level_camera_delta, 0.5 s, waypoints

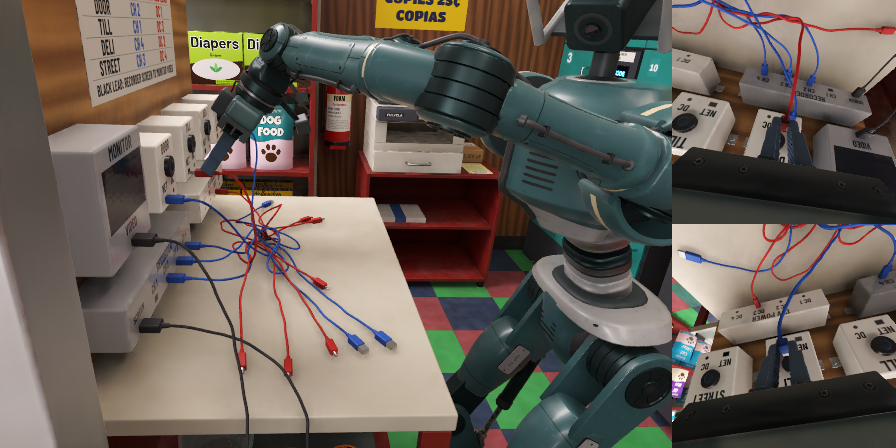R -209 206 1041, -57 82 -4, 6 0 -100, 14. L -189 207 725, -56 82 -1, 4 1 -100, 11. Base. Camera 456, 1 38 92, 100 -4 0

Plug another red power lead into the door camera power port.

R475541474500501500493 L472537524499498501489
